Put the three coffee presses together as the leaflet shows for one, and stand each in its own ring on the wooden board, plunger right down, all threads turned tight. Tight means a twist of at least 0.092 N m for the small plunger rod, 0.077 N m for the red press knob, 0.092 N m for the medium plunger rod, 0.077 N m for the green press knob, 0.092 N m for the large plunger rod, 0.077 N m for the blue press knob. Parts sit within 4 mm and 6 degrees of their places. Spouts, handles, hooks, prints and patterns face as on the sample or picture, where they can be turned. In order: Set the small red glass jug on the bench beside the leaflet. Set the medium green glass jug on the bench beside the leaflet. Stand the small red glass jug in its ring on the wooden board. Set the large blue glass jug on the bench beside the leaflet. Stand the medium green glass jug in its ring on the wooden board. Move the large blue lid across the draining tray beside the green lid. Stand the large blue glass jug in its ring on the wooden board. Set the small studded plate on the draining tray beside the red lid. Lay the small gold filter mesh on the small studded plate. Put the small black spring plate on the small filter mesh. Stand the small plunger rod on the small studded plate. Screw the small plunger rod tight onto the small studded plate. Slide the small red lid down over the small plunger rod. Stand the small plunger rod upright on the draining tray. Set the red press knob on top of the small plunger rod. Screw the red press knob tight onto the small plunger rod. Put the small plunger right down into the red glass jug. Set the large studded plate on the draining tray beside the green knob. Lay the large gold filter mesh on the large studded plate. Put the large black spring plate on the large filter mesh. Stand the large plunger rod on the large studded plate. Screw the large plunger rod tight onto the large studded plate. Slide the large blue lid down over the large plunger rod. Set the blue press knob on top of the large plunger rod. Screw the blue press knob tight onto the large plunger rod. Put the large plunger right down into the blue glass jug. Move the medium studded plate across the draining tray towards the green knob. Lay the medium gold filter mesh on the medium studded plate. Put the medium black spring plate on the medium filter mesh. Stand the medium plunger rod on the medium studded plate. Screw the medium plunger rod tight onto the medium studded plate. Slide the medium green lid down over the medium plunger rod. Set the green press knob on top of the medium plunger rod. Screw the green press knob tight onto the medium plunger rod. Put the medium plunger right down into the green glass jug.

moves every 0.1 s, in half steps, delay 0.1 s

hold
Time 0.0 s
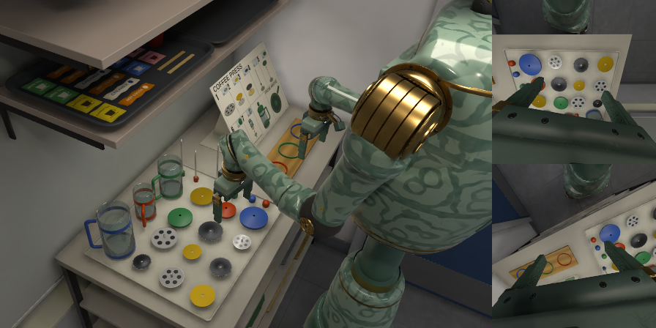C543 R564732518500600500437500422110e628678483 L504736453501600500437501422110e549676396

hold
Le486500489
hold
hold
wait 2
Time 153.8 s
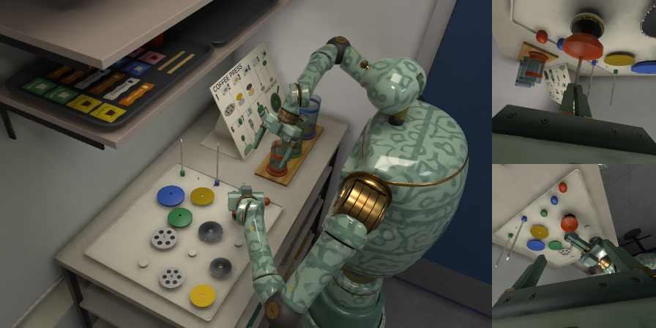C543 R528739513464587465569500428110e585683592 L510769503491547588401500490004e538754387

R477500510 L483510508
R485500507 L491512505
L496508501
L497504500
R502498499 L500502500
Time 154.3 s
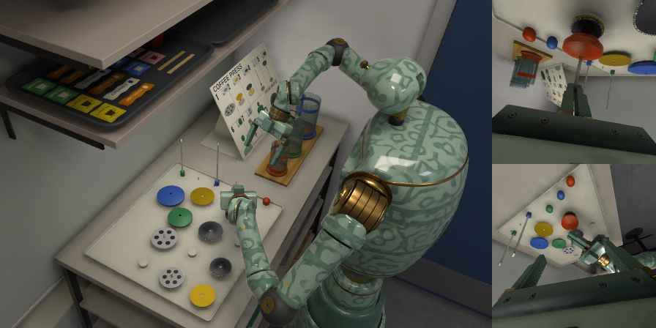C543 R522739516464587465569500428110e585684592 L506771506491547588401500490004e536754390

hold
hold
R500500500
L500502500500500500536
hold
hold
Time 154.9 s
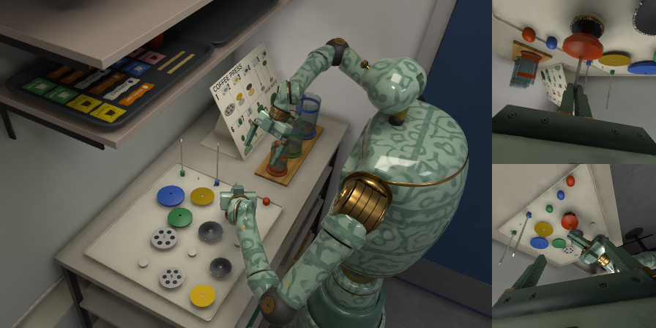C543 R522739516464587465569500428110e585684592 L506771506491547588401500490019e536754390

hold
L502498499
L503498490
L504498479
L507500464
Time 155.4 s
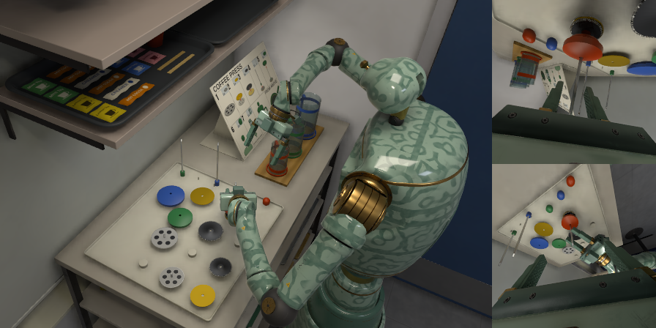C543 R522739516464587465569500428110e585684592 L506771504491547588401500490040e536753389

L515502455497502500500
L537506463493506501500
L558512480487510500500
L575520507480516500500
L583526531476518501500e499530547
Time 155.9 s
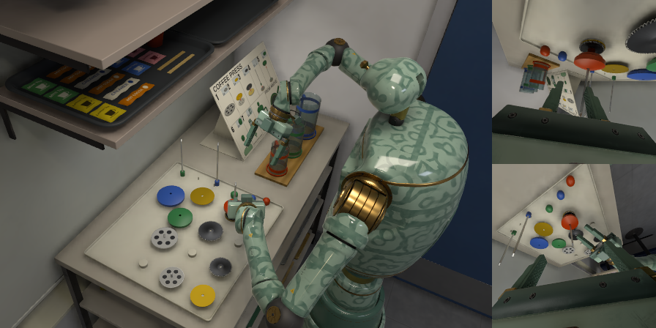C543 R522739515464587465569500428110e585684592 L515773496495553585400499495040e538749380

L575530556473520501500e487540581
L560532573473520501500e476536605
L547530583473520501500e470526618
L539528579476518501500
L530522561482514499500
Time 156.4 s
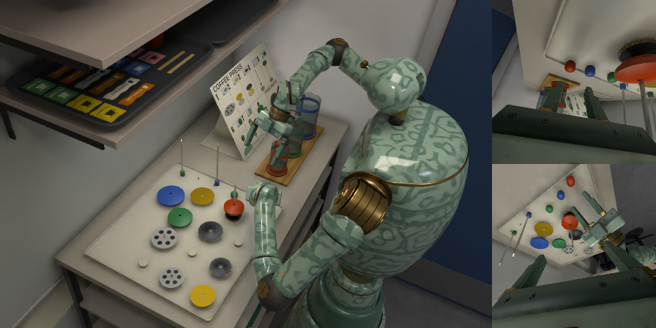C543 R522739516464587465569500428110e585684592 L531781514508571570401499513040e534758402

L518514539487510500500
L509506518
hold
hold
hold
hold
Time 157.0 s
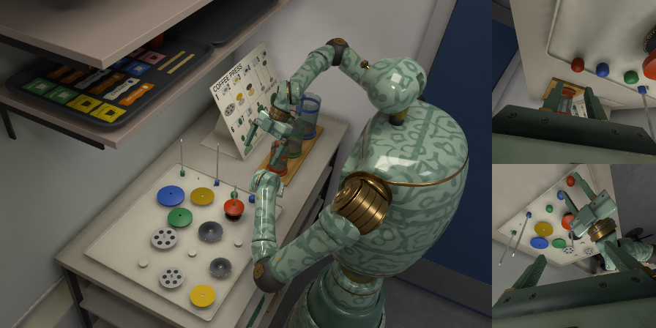C543 R522739516464587465569500428110e585684592 L535784521512576563402500519040e532758415

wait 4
L502506499
L502514499
L502524499
L502530499
L502532499
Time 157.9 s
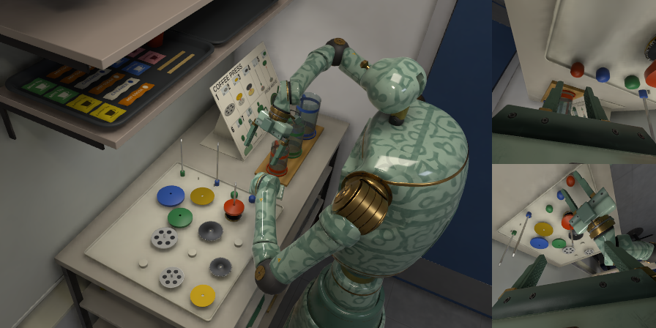C543 R522739516464587465569500428110e585684592 L535788521512576563402500519040e533759415

L502530499
L500524500
L500516500
hold
hold
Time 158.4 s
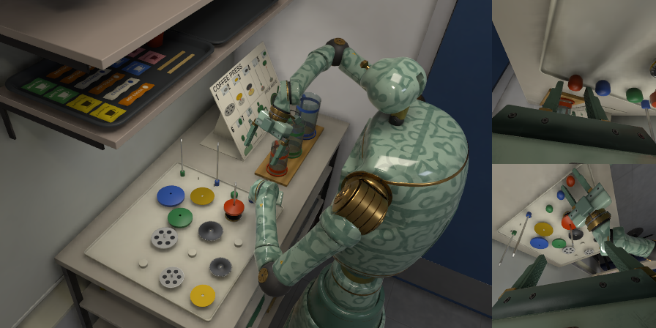C543 R522739516464587465569500428110e585684592 L535794521512576563402500519040e535761414

hold
L500500500500500500480
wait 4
L502498499500500500494
hold
hold
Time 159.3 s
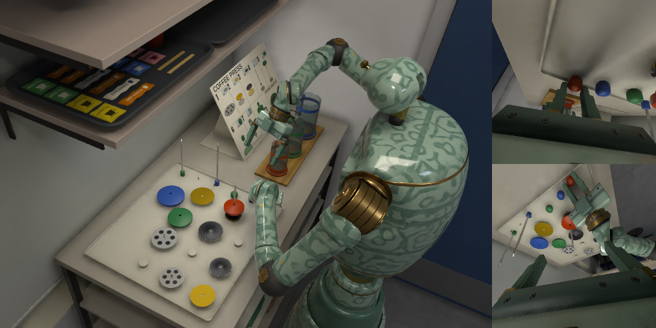C543 R522739516464587465569500428110e585684592 L535794521512576563402500519025e535761414

L500500500
L500496500
L500488500
L499472498
L496456495
L490442487500496500500
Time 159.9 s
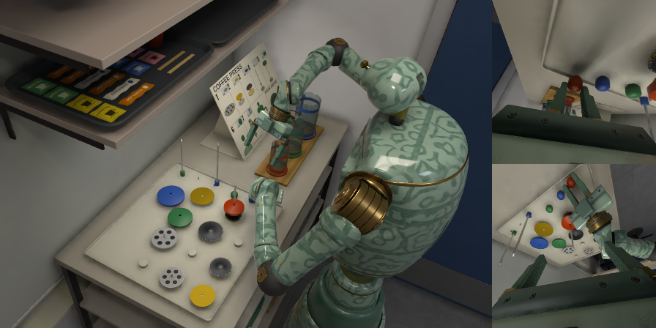C543 R522739516464587465569500428110e585684592 L535791520512576563402500519025e534760414

L480434478499492498500
L470426468500488500500e471476479
L462422461500486500500e469472474
L455420456500486500500e465464469
L454420455500486500500
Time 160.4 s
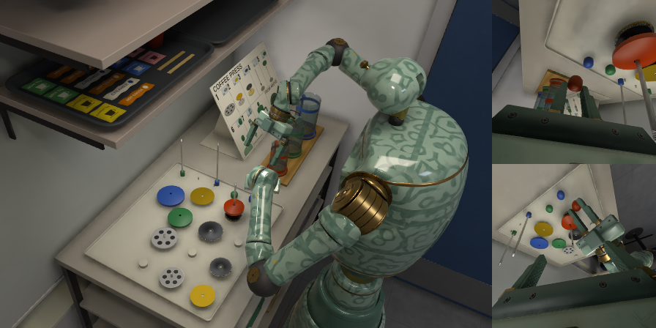C543 R522739516464587465569500428110e585684592 L527772513506576564400500509025e527754410

L455422456500484500500
L453424460500484500500
L447434471500484500500
L439450487500484500500
L441470503500488500500
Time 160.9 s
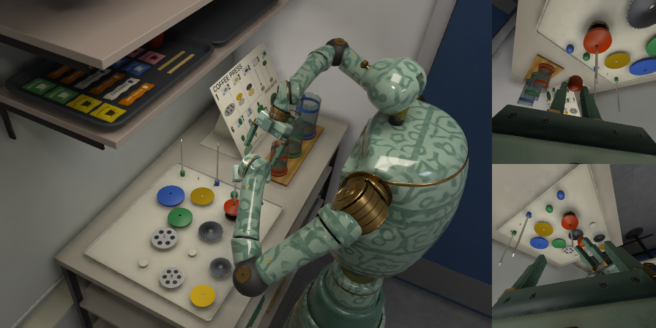C543 R522739515464587465569500428110e585684592 L514753503497576564400500495025e518742402

L453484511500492500500
L472494509500494500500
L488498504
hold
hold
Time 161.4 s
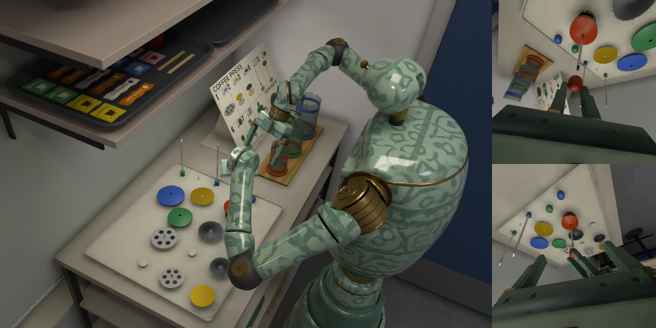C543 R522739515464587465569500428110e585684592 L505750505493577564401500489025e514739404

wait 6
L502500499
L500502497
L500506497
L500510497
L502514499e510514500
L502516499
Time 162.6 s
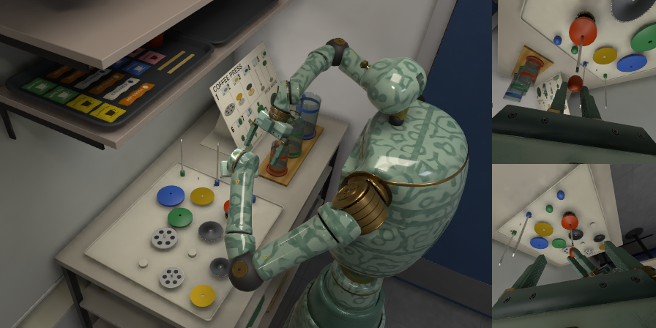C543 R522739516464587465569500428110e585684592 L505752504493577564401500489025e515739403

L500514500
L500514500
L502510499
L502506499
hold
